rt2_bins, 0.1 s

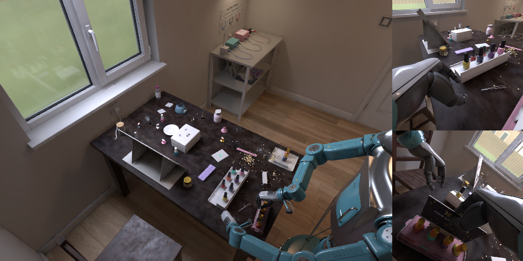R 476 85 871, 13 16 -98, 99 -3 12, 0, tips 16 39 123, 21 49 125, 4 50 125. L 590 189 838, -19 -56 -80, -95 31 0, 21, tips 15 -21 124, 15 -73 126, 7 -43 74. Base. Camera 522 787 2058, 31 -64 -71, -90 -44 0

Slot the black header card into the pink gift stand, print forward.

0 128 128 128 128 128 128 255 128 128 128 128 128 128 128 128 128 128 128 128 128 128 128 197 128 128 128 128 128 128 128 128 128 128 128 128
